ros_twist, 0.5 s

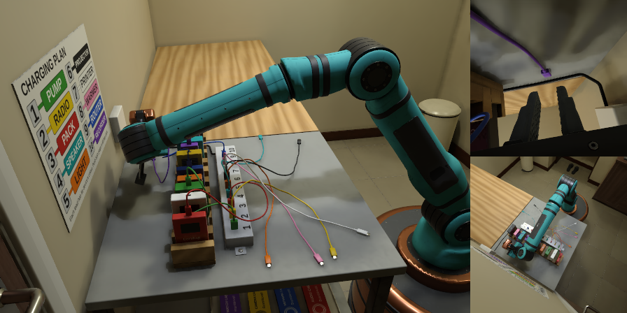R 955 -174 849, 5 -81 -59, 100 6 0, 22. Base. Camera 774 774 1399, -6 -85 -53, -99 10 -4

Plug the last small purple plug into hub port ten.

twist: {linear: {x: 0.003, y: -0.051, z: -0.052}, angular: {x: 0.00, y: 0.00, z: 0.00}}
gripper: {position: 0.022}
cmd_vel: {linear: {x: 0.000, y: 0.000}, angular: {z: 0.000}}
